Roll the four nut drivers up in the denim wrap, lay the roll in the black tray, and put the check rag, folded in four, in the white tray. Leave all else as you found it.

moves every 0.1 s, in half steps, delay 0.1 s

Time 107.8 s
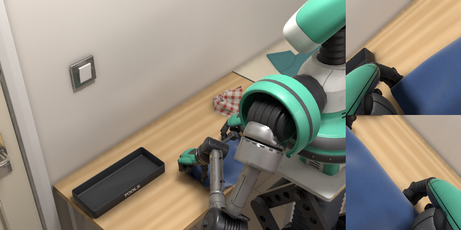C538 R549803591498600496410500544049t515514624i524582626m506575625r490540566l478539560e656751595 L511804551501600501568500426052t515490624i523421626m506425625r490459566l479460560e524747447

R498500499t501504500i500495500m500495500 Lt500494500i500505500m500505500
Rt501504500i500495500m500495500 L500502500i500506500m500505500
Rt500504500i500495500m500495500 Lt501494500i500506500m500505500
Rt500504500i500494500m500494500 Li500506500m500505500
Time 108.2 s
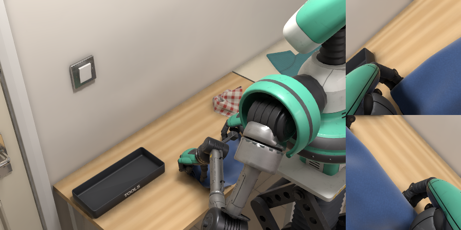C538 R549803591498600496410500544040t515518624i524577626m506569626r490540566l478539560e656751594 L511804551501600501568500426042t514487624i523427626m506431626r490459566l479460560e525747447

R499500498t500504500i500494500m500494500 Lt501494500i500506500m500505500
Rt500505500i500494500m500494500 Lt501494500i500506500m500506500
Rt500505500i500493500m500494500 Li500507500m500506500
R498500499t500505500i500493500m500494500 Lt500494500i500507500m500506500
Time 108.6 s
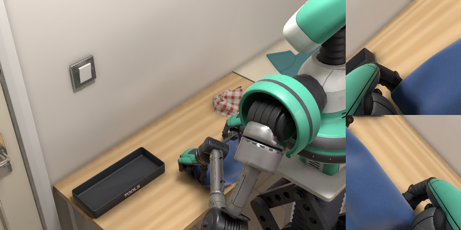C538 R549803591498600496410500544029t515522625i524571626m506562626r490540566l478539560e656751594 L511804551501600501568500426031t515483624i524434626m506438626r490459566l479460560e525747447

Rt500505500i500493500m500494500 Lt500494500i500507499m500506499
Rt500505500i500493500m500494500 Lt500494500i500508499m500506500
Rt500506499i500492499m500494499 Lt500494500i500507499m500505500
Rt500506500i500492499m500493499 Lt500493500i500506500m500505500
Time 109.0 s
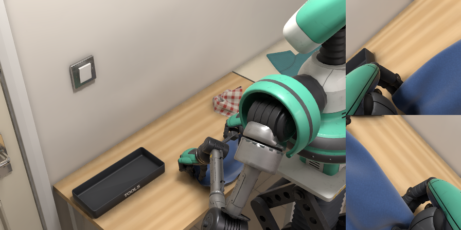C538 R548803590498600496410500544017t515527625i524563626m506555626r490540566l478539560e656751594 L511803551501600501568500426019t515478625i524442626m506445625r490459566l479460560e525747447

Rt500506499i500492499m500494499 Lt500493500i500505500m500506500
Rt500506500i500494500m500495500 Lt501492500i500506500m500505500
Rt499507500i499494500m500495500 Lt501492500i500507499m500504500
Ri499493499 Lt500492499i499507498
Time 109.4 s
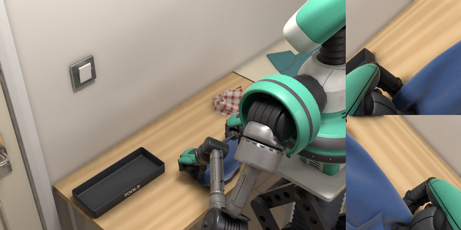C538 R548803590498600496410500544007t516530625i524555626m507550626r490540566l478539560e656751594 L511803551501600501568500426008t515473625i525447626m506452626r490459566l479460560e525747447

Rt499502499i499492498 Lt500491499
Rt500510497i499495498m499495497 Lt501491498i498505498m500503498
Rt501519495i498493497m498491495r500500498l501500498 Lt502484495i497508497m499507496r500500497l500500498
Rt502527492i497490496m498488493r500500497 Lt502477492i496512495m498510494
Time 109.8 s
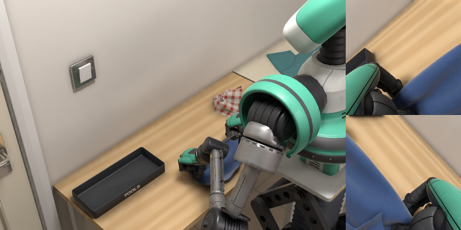C538 R548803590498600496410500544005t516530625i524552626m507549627r490540566l478539560e656751594 L511803551501600501568500426001t515469625i524450625m507454625r490459566l479460560e525747447

Rt502528490i497488495m499487492l501501497 Lt502477491r500500497l500500497
Rr500500497 Lr500500497
Ri496488495r500500497l501500498 Lt503477492r500500497l501500498
Rm500490494r500500497l500500498 Lr500500497l501499498
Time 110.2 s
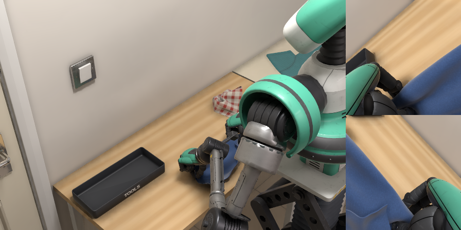C538 R548803590498600496410500544000t517535625i526552626m504546625r490540563l479540556e656751594 L511803551501600501568500426000t515466624i525452625m507454625r490459562l479460556e525748447

Rr500500497l500500498 Li495511495r500500497l500499498
Rl500500498 Ll500500498
Rr500501497l500501498 Li496512495r500499497l500500498
Rl500501498 Ll500499498
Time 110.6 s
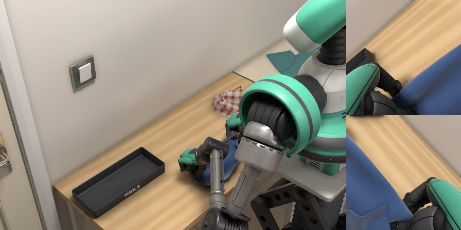C538 R548803590498600496410500544000t518535625i526553626m506546625r490540560l479540554e656751594 L511803551501600501568500426000t514466624i522451625m507454625r490459559l479460554e525748447

Rr500501498l500501498 Ll500499498
Rr500501498 Lr499499499
R498488501l500501499 L498490501i495509496r499499499l500499499
R497474503r500501499 L497474503
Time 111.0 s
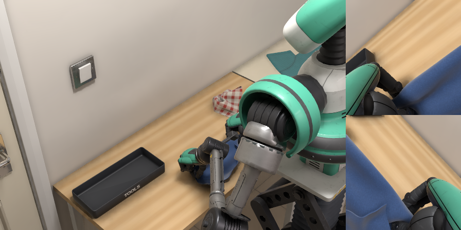C538 R548803590498600496410500544000t518535625i526553626m506546625r490541557l478541551e656751594 L511803551501600501568500426000t515466624i526454624m507454625r490458557l479459552e525748447

R491458507r500501499 L491458505r500499499
R488450508 L490450507t503477492
R482442509r499501499 L484442509
R479436512 L479434512
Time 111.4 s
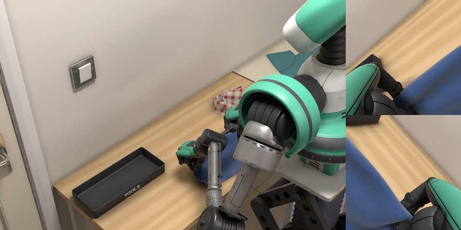C538 R546794592498600496410500544000t518535625i526553626m506546625r490542556l478542551e654751596 L509795552501600501568500426000t515466624i525454624m507454625r490457556l478458551e523747448

R475432515 L475430514
R473432516e461494524 L473430514
R473432514e459492522 L473432514
R473434514e457492519 L473434514
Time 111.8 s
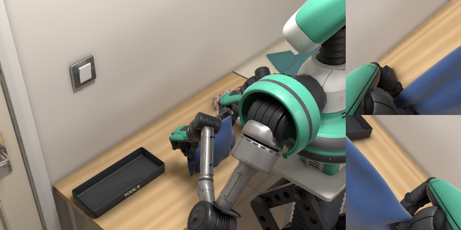C538 R541780595498600496410500544000t518535625i526553626m506546625r489543556l478542551e648750600 L504780555501600501568500426000t515466624i525453624m507454625r490457556l478458551e518746451

R479446512e465494514 L478444510
R486462508 L484460509
R493478504 L493478504
R496490501 L497490503
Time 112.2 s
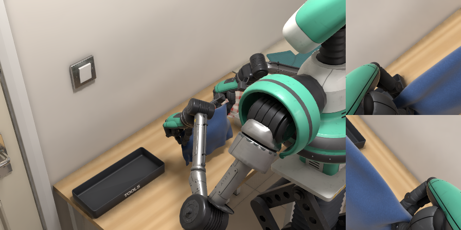C538 R537770597498600495410500544000t518535625i526553626m506546625r489543556l478542551e640749603 L500770558501600501568500426000t515466624i525453624m507454625r490457556l478458551e513745456

L500496500
hold
hold
hold
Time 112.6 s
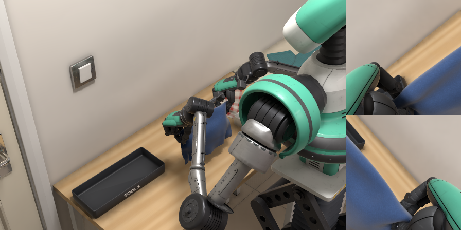C538 R537770597498600495410500544000t518535625i526553626m506546625r489543556l478542551e639749603 L500770558501600501568500426000t515466624i525453624m507454625r490457556l478458551e513745457

hold
hold
hold
hold
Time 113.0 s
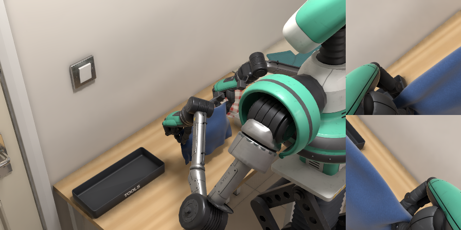C538 R537770597498600495410500544000t518535625i526553626m506546625r489543556l478542551e639749603 L500770558501600501568500426000t515466624i525453624m507454625r490457556l478458551e513745457

hold
hold
hold
hold
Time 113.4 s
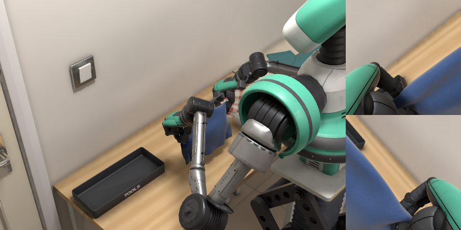C538 R537770597498600495410500544000t518535625i526553626m506546625r489543556l478542551e639749603 L500770558501600501568500426000t515466624i525453624m507454625r490457556l478458551e513745457

hold
hold
hold
hold
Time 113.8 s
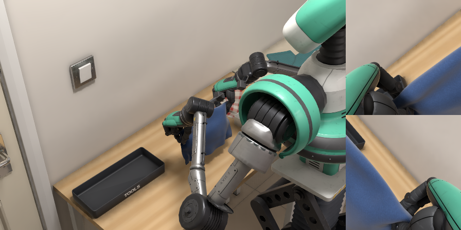C538 R537770597498600495410500544000t518535625i526553626m506546625r489543556l478542551e639749603 L500770558501600501568500426000t515466624i525453624m507454625r490457556l478458551e513745457

hold
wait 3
B500502500
B500503500
hold
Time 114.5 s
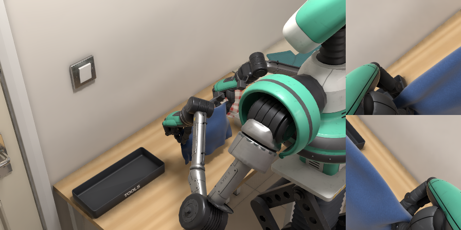C538 R537770597498600495410500544000t518535625i526553626m506546625r489543556l478542551e639749603 L500770558501600501568500426000t514466624i525453624m507454625r490457556l478458551e513745456

L499500498
B500501500
hold
B500502500
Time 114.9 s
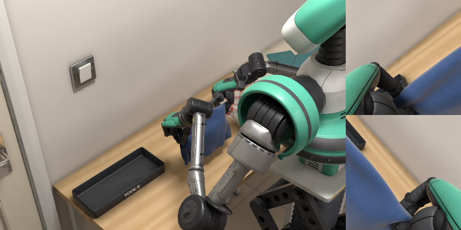C538 R536770596498600495410500544000t518535625i526553626m506546625r489543556l478542551e639749603 L499770557501600501568500426000t514466624i525453624m507454625r490457556l478458551e512745456

hold
B500502500
B500502500
B500503500
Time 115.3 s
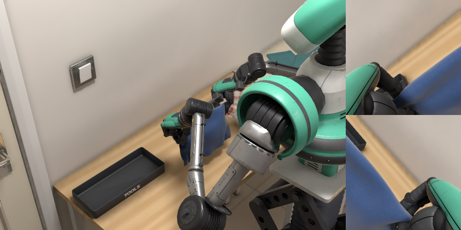C538 R535770596498600495410500544000t518535625i526553626m506546625r489543556l478542551e638749602 L498770556501600501568500426000t514466624i525453624m507454625r490457556l478458551e512745455

B500503500
B500504500
B500504500
B500504500
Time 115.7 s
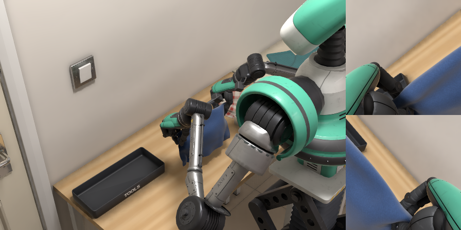C538 R535770595498600495410500544000t518535625i526553626m506546625r489543556l478542551e637749601 L498770556501600501568500426000t514466624i525453624m507454625r490457556l478458551e511745454

B500504500
B500505500
B500505500
B500505500
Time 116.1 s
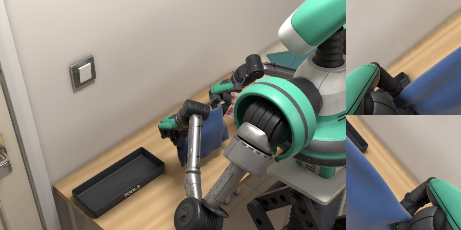C538 R533770594498600495410500544000t518535625i526553626m506546625r489543556l478542551e636749600 L496770554501600501568500426000t514466624i525453624m507454625r490457556l478458551e509745453

B500505500
B500505500
B500505500
B500506500
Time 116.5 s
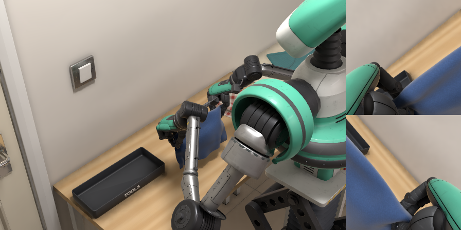C538 R532770592498600495410500544000t518535625i526553626m506546625r489543556l478542551e635749599 L495770553501600501568500426000t514466624i525453624m507454625r490457556l478458551e508745452

B500506500
B500506500
B500506500
B500506500
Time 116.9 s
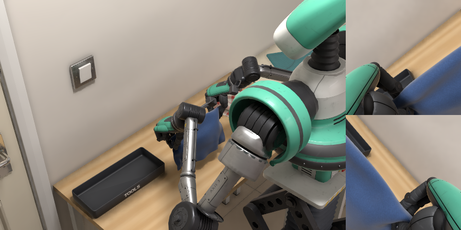C538 R530770590498600495410500544000t518535625i526553626m506546625r489543556l478542551e633749597 L493770551501600501568500426000t514466624i525453624m507454625r490457556l478458551e506745450

B500505500
B500505500
B500505500
B500506500
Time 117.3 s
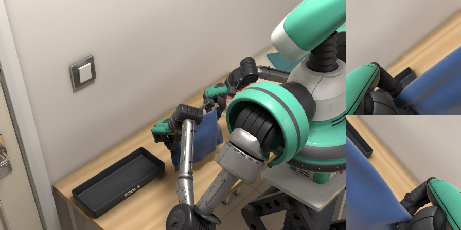C538 R528770589498600495410500544000t518535625i526553626m506546625r489543556l478542551e631749595 L491770550501600501568500426000t514466624i525453624m507454625r490457556l478458551e504745449

B500506500
B500505500
B500504500
B500505500
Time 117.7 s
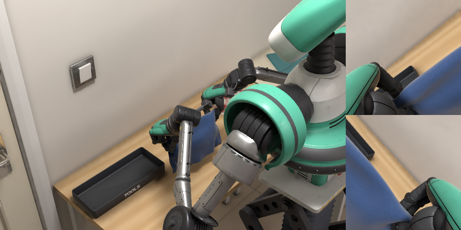C538 R527770587498600495410500544000t518535625i526553626m506546625r489543556l478542551e629749594 L489770548501600501568500426000t514466624i525453624m507454625r490457556l478458551e503745447

B500505500
B500504500
B500504500
B500504500
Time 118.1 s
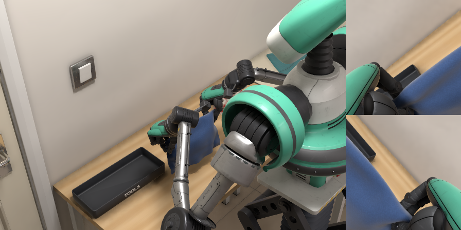C538 R525770586498600495410500544000t518535625i526553626m506546625r489543556l478542551e628749592 L488770547501600501568500426000t514466624i525453624m507454625r490457556l478458551e501745446

B500503500
B500503500
B500503500
B500502500
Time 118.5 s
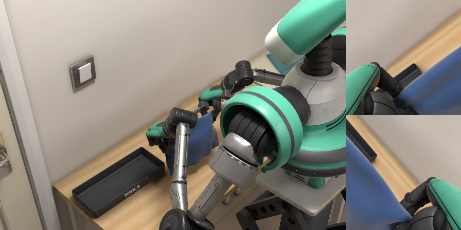C538 R524770585498600495410500544000t518535625i526553626m506546625r489543556l478542551e627749591 L487770546501600501568500426000t514466624i525453624m507454625r490457556l478458551e500745445

B500502500
hold
B500501500
hold
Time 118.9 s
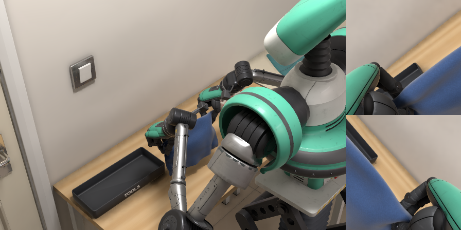C538 R524770584498600495410500544000t518535625i526553626m506546625r489543556l478542551e626749591 L487770545501600501568500426000t514466624i525453624m507454625r490457556l478458551e500745444

B500501500
hold
B500502500
hold
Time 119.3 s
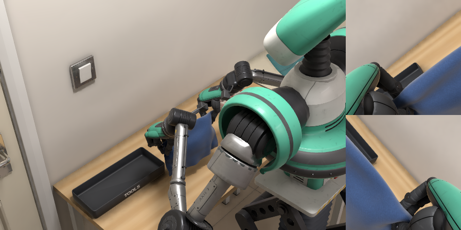C538 R523770584498600495410500544000t518535625i526553626m506546625r489543556l478542551e626749591 L486770545501600501568500426000t514466624i525453624m507454625r490457556l478458551e499745444

hold
hold
B500501500
B500502500
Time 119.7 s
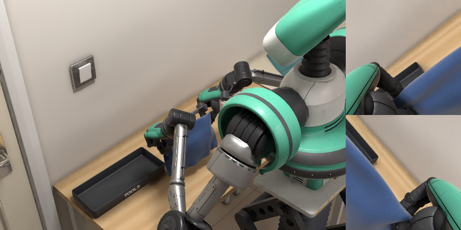C538 R523770584498600495410500544000t518535625i526553626m506546625r489543556l478542551e626749590 L486770545501600501568500426000t514466624i525453624m507454625r490457556l478458551e499745444

B500503500
B500503500
B500504500
B500504500
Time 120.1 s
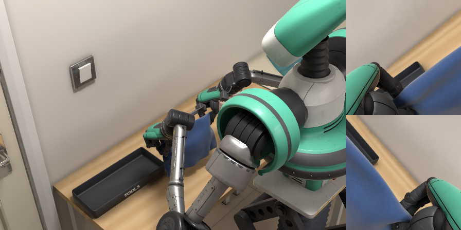C538 R522770583498600495410500544000t518535625i526553626m506546625r489543556l478542551e625749590 L485770544501600501568500426000t514466624i525453624m507454625r490457556l478458551e498745443

B500504500
B500504500
B500505500
B500506500
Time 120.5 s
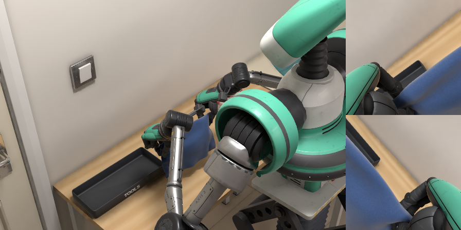C538 R521770582498600495410500544000t518535625i526553626m506546625r489543556l478542551e624749588 L484770543501600501568500426000t514466624i525453624m507454625r490457556l478458551e497745442

B500506500
B500505500
B500505500
B500506500
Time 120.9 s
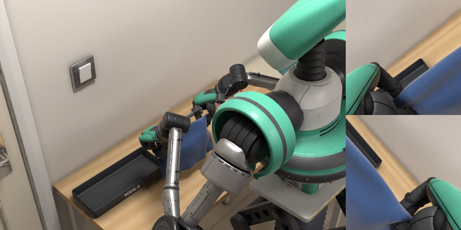C538 R519770580498600495410500544000t518535625i526553626m506546625r489543556l478542551e622749587 L482770541501600501568500426000t514466624i525453624m507454625r490457556l478458551e496745440

B500506500
B500505500
B500505500
B500505500
